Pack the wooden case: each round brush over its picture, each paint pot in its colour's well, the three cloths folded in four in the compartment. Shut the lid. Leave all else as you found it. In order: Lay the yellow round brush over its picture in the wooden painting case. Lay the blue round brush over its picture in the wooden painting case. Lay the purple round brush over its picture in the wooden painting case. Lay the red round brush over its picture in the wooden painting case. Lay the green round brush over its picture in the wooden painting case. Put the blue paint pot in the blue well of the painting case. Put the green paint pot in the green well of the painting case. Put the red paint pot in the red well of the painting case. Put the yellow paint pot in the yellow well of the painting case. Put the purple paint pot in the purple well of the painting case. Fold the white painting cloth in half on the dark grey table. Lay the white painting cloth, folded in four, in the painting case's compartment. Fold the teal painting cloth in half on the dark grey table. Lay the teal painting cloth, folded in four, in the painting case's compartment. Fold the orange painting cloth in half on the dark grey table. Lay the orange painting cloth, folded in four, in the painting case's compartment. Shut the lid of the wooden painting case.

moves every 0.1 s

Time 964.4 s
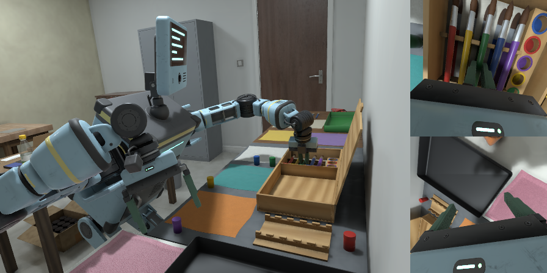C515 R475579383530594485407526473110e392561373 L597621543512597523589500454013e545557592

L500500500500500500505
hold
hold
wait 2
L500496500
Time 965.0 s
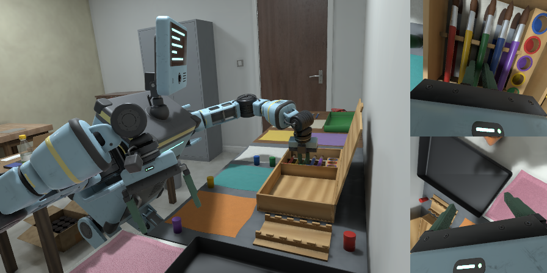C515 R475579383530594485407526473110e392561373 L597621543512597523589500454018e545557592

L500491500
L500483500
L499475500
L497465501
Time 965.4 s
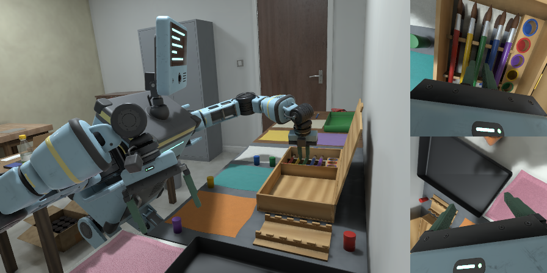C515 R476579383530594485407526473110e392561373 L597611543512597523589500454018e545554593

L492461503
L480468506504498499500
L467480510507495497500
L460491513508495497500e489491518
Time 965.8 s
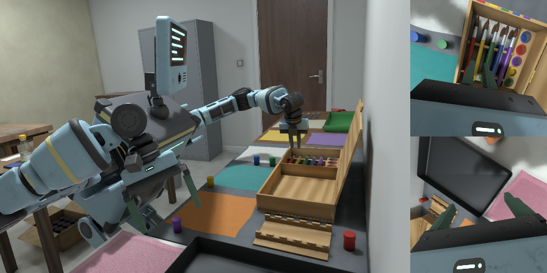C515 R475579383530594485407526473110e392561373 L589600546513595528590500457018e542549597

L458498514508495498500
L457500514508494498500
L456501514508494498500
L456501514508495498500
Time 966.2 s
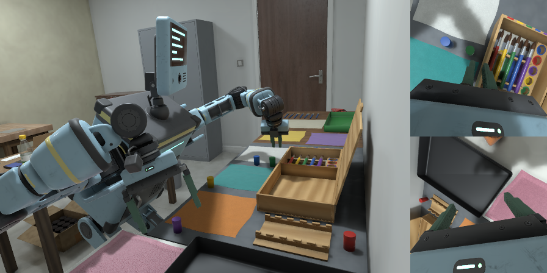C515 R475579383530594485407526473110e392561373 L568599554515590541594500465018e538548604

L456501514508495498500e493497510
L457504515508495498500
L461509517507495498500
L473517518504496499500
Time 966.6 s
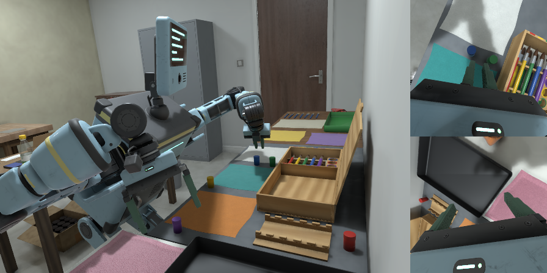C515 R475579383530594485407526473110e392561373 L551602561516584552596499471018e535548609

L485523516
L493519512
L497513507
L499506503
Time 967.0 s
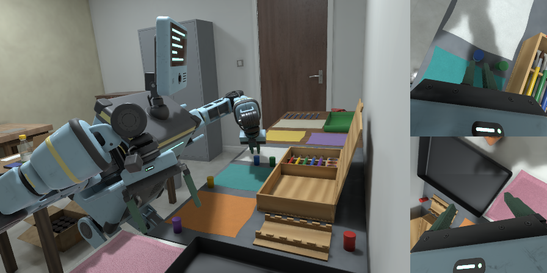C515 R475579383530594485407526473110e392561373 L548609566515584552596500472018e534553614

L500502501
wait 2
L500501501500500500526
L500502502
L501504503
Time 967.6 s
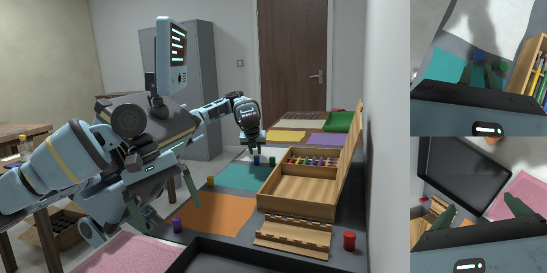C515 R475579383530594485407526473110e392561373 L548609566515584552596500472026e533554614

L501506504
L501508506501500500500
L502510508e497503505
L502512509e496504506
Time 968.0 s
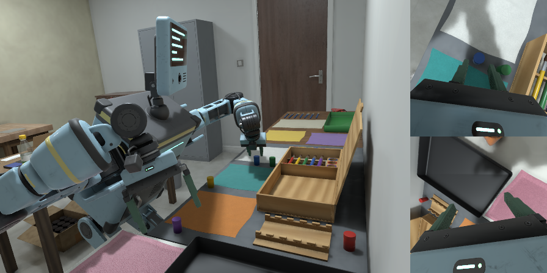C515 R475579383530594485407526473110e392561373 L549612569515584553596500472044e532555616

L502513509e495505508
L502513508
L502510507
L501507504
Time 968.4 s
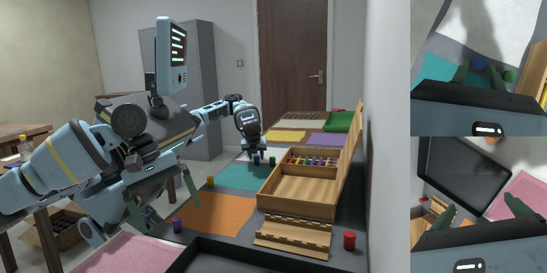C515 R475579383530594485407526473110e392561373 L550618572515583553596500472044e531558619

L501505502
L501502501
hold
hold
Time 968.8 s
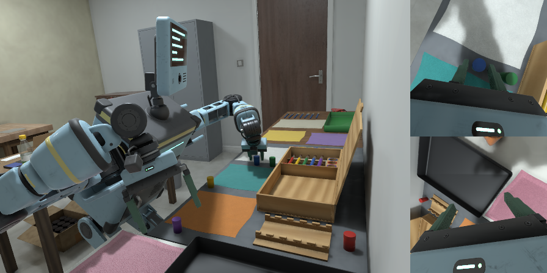C515 R475579383530594485407526473110e392561373 L550620573515584553596500472044e531559619

L500500500500500500495
hold
L500500500500500500495
hold
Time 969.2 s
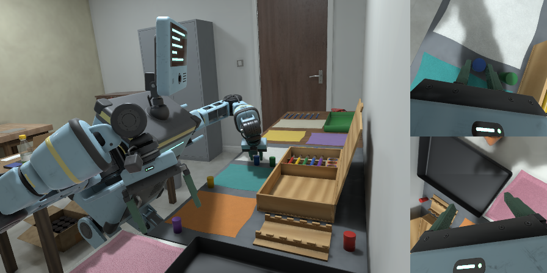C515 R475579383530594485407526473110e392561373 L550620573515584553596500472034e531559619

L500500500500500500495
hold
L500500500500500500495
hold
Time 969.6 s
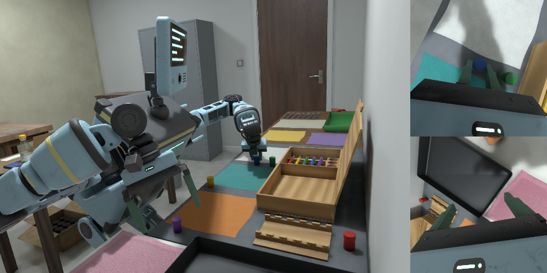C515 R475579383530594485407526473110e392561373 L550620573515584553596500472028e531559619

L500500500500500500495
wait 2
L500496500
L500491500
L500482500
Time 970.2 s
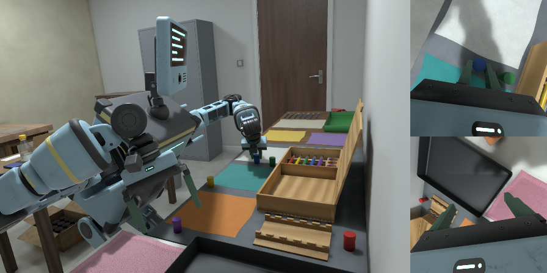C515 R476579383530594485407526473110e392561373 L550617573515584553596500472028e530558619

L500474500
L502465500e496485500
L506460499e495473498
L516464497500503500500e497475495
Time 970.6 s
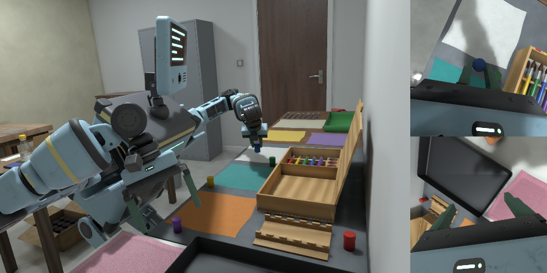C515 R475579383530594485407526473110e392561373 L552601573516584552596500472028e528551620

L526474495500507500500
L535486493501511500500e507498492
L542494492501514500500
L546498491500515499500
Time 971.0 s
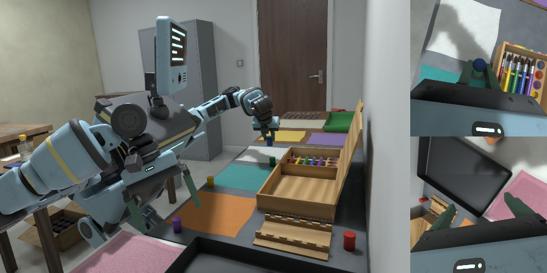C515 R476579383530594485407526473110e392561373 L568596569524584549590501456028e530548616

L547499490500515499500
L547499490500515499500
L548500489500515499500e511504487
L548500490500515499500
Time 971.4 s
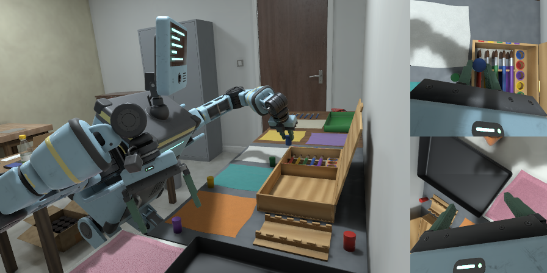C515 R475579383530594485407526473110e392561373 L586595564533584544579500439028e535548610

L548500490500514499500
L548500489500515499500
L546500489500515500500
L544501490500515500500e509499483
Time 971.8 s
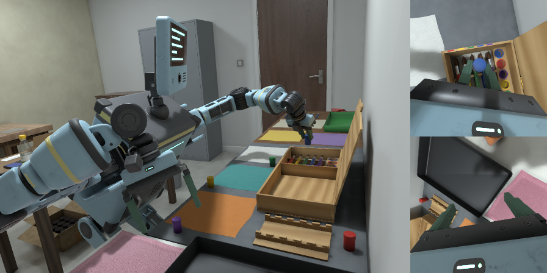C515 R475579383530594485407526473110e392561373 L609595558542584534562501422028e539549603

L542503492500514499500e508499484
L542508494500509499500
L542512495
L537519496
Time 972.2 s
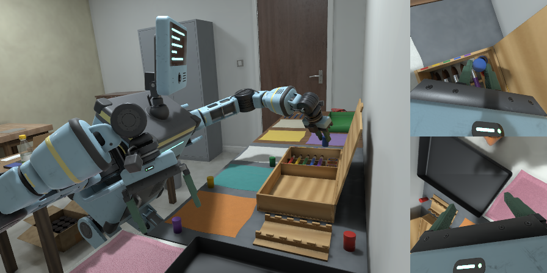C515 R475579383530594485407526473110e392561373 L625598556546584530554500416028e544550592

L528524497
L515525499
L505524500
L501518500
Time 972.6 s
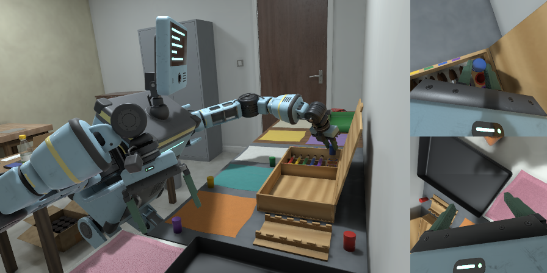C515 R475579383530594485407526473110e392561373 L633609555546584529554500416028e547556586

L500511500
L500504500
hold
hold
L500501500
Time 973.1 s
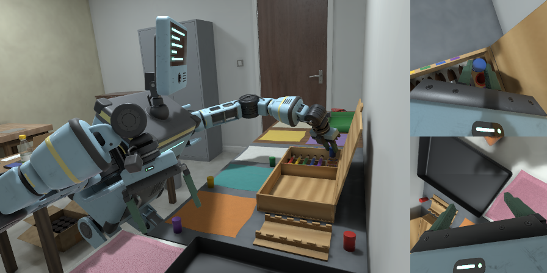C515 R475579383530594485407526473110e392561373 L633611555546584529554500416028e547557586

L501502500
L501503501
L501504501
L501505501
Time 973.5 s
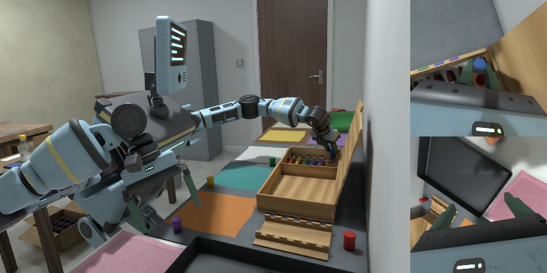C515 R475579383530594485407526473110e392561373 L633612555546584529554500416028e547558586

L501504500
L501503500
hold
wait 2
L500501500
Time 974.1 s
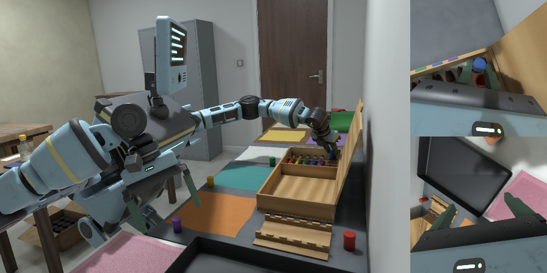C515 R475579383530594485407526473110e392561373 L634614555546584529554500416028e547558586

L500502500
L499503500
L499503500
L500503500
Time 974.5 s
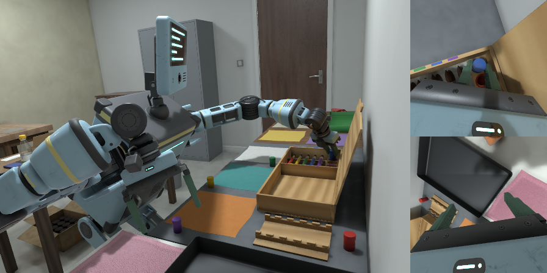C515 R475579383530594485407526473110e392561373 L633615555546584529554500416028e547559586

L500503500
L500502500
L500502500
L500503500
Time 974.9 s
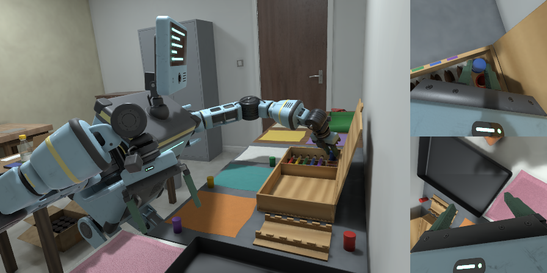C515 R475579383530594485407526473110e392561373 L634616555546584529554500416028e548559586

L500503500
L500503500
L500503500
L500503500
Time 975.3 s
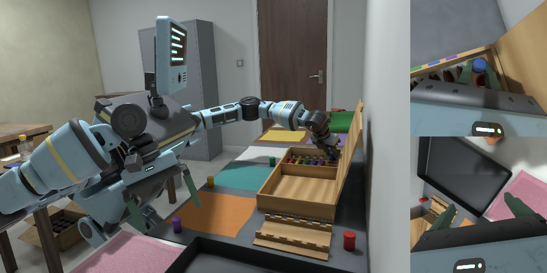C515 R475579383530594485407526473110e392561373 L634617555546584529554500416028e548560586

L500503500
L500503500
L500502500
L500500500
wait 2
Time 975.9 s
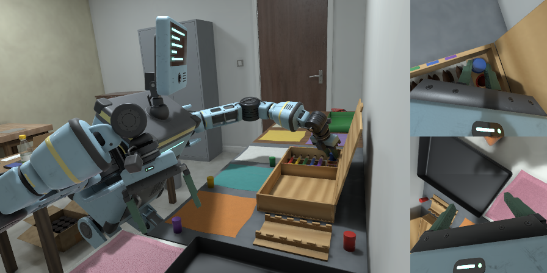C515 R475579383530594485407526473110e392561373 L634618555546584529554500416028e548560586

hold
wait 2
L500500500500500500510
L500500500500500500506
hold
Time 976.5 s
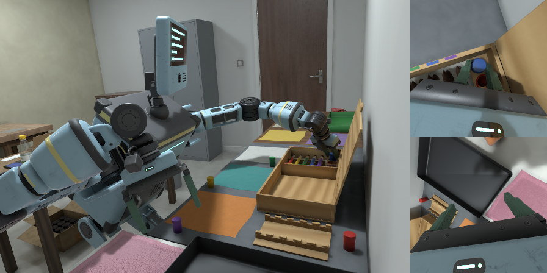C515 R475579383530594485407526473110e392561373 L634618555546584529554500416034e548560586

hold
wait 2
L499496499
L498491499
L497482498
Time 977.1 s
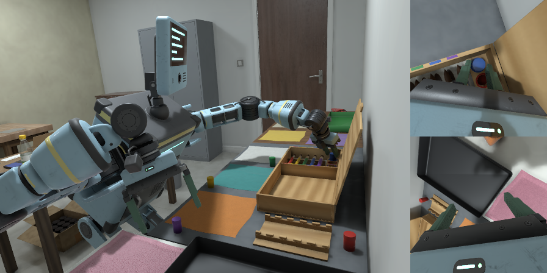C515 R476579383530594485407526473110e392561373 L633615555546584529554500416034e547559586

L494474497
L489467497500501500500
L485466499500503500500
L485476501500509500500
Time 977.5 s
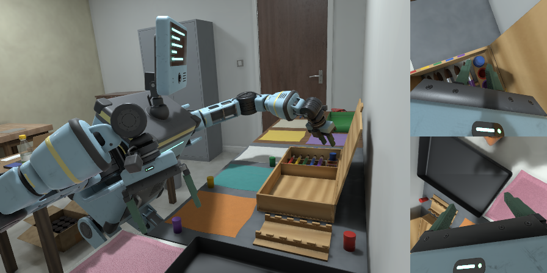C515 R475579383530594485407526473110e392561373 L628601554548583527550500414034e545554590

L487488502501515500500
L487495504501517500500
L485497505500518500500
L482497506500518500500
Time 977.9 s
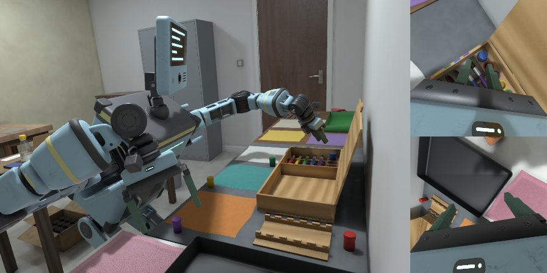C515 R476579383530594485407526473110e392561373 L622599556553583517529500404034e540553603

L481497506500518499500
L482497506500518499500e481504529
L482498506500517500500e481504526
L481498506500517500500
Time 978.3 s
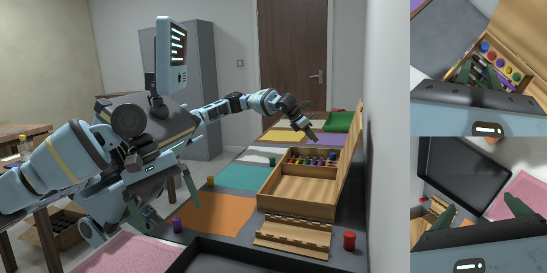C515 R475579383530594485407526473110e392561373 L614598559557582502502500400034e532555616

L481499506500518500500
L481499506500518500500
L482498506500518500500
L482499506500518500500
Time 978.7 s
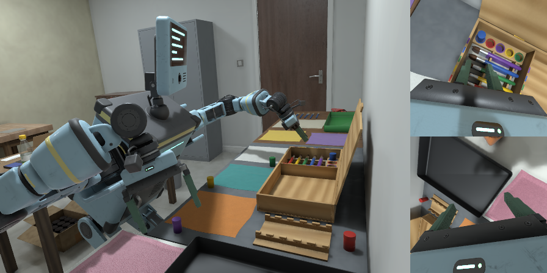C515 R475579383530594485407526473110e392561373 L605597562555582484472501404034e524560626

L481499506500517500500
L481500506500517500500
L481500506500518500500
L481501506500518501500
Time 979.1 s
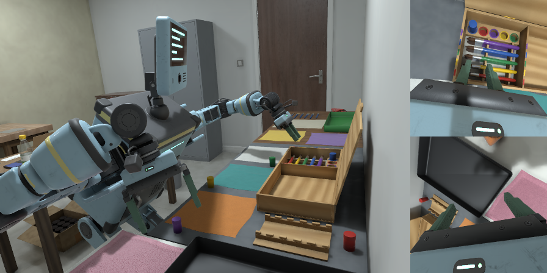C515 R475579383530594485407526473110e392561373 L597597565549582470447501415034e516565634

L482501505500518501500
L482502506500518501500
L481502506500518500500
L481501506500518500500
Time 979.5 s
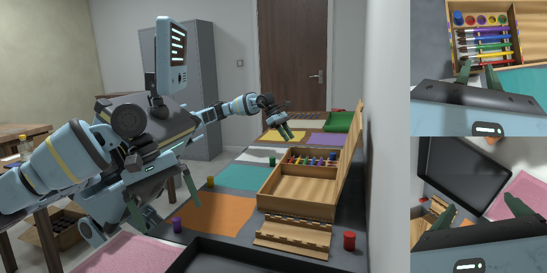C515 R475579383530594485407526473110e392561373 L588597568539582458426501433034e509569638

L481502506500518500500
L481502506500518501500
L482503506501518501500
L482503506501518500500
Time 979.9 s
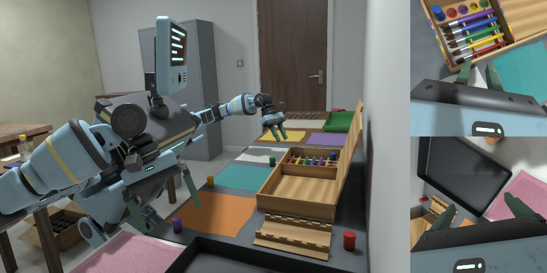C515 R475579383530594485407526473110e392561373 L580598571526582449411501455034e505572641

L482503506500518500500
L483503505500518501500
L484504505500517501500
L486504504500517500500
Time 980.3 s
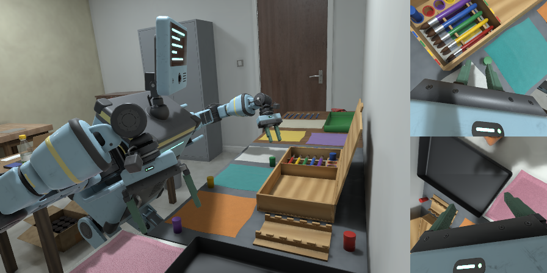C515 R476579383530594485407526473110e392561373 L573600574511582444402500480034e502573642

L487506502500516500500
L486515499500510500500
L485524496
L489522495501501500500
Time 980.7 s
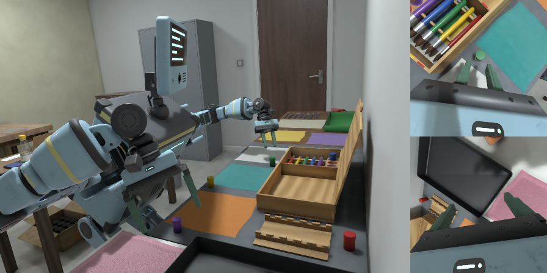C515 R475579383530594485407526473110e392561373 L567607573504582443400500493034e499574643

L495513495
L499506497
hold
hold
hold
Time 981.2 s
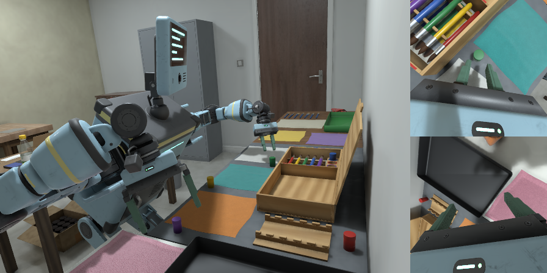C515 R475579383530594485407526473110e392561373 L566609572504582443400501493034e499574643

L501501499500500500511
L501502498
L501504497
L501506496499500501500
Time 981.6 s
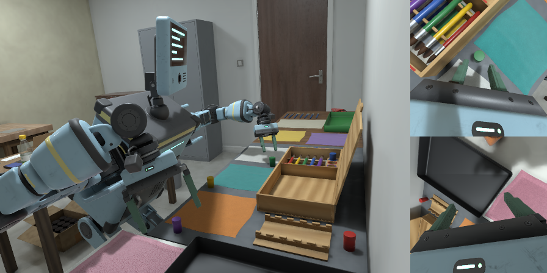C515 R475579383530594485407526473110e392561373 L567611571504582443400500493045e499574643

L501509494
L501510492
L501511491
L502512491
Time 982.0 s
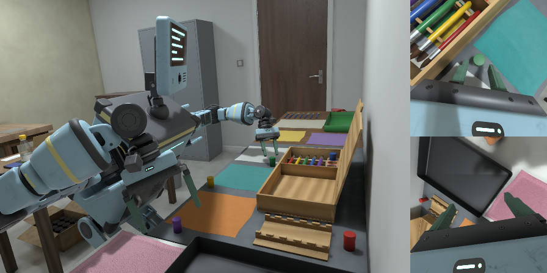C515 R475579383530594485407526473110e392561373 L567615568504582443400500493045e501574642

L501512492
L501510493
L501507495
L500504497
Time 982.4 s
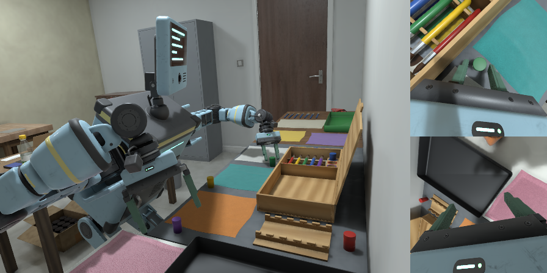C515 R475579383530594485407526473110e392561373 L567619565504582443400500493045e503573642

L500502498
hold
hold
hold
L500500501500499500495
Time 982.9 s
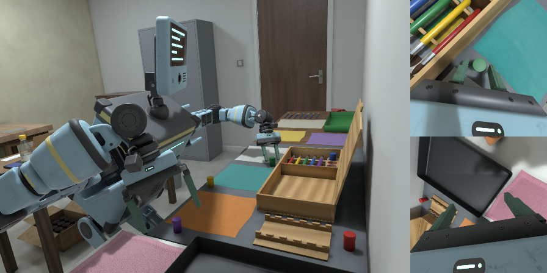C515 R475579383530594485407526473110e392561373 L567620564504582443400500493045e503573642

hold
L500500500500500500495
hold
L500500500500500500495
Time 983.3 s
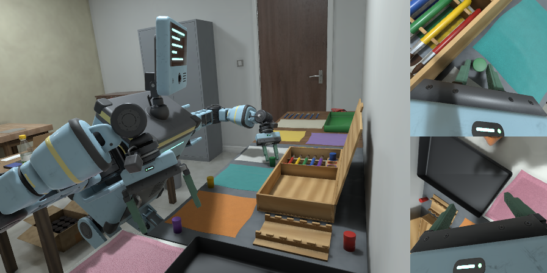C515 R475579383530594485407526473110e392561373 L567620564504582443400500493031e503573642

hold
L500500500500500500495
hold
L500500500500500500495
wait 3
L500496500
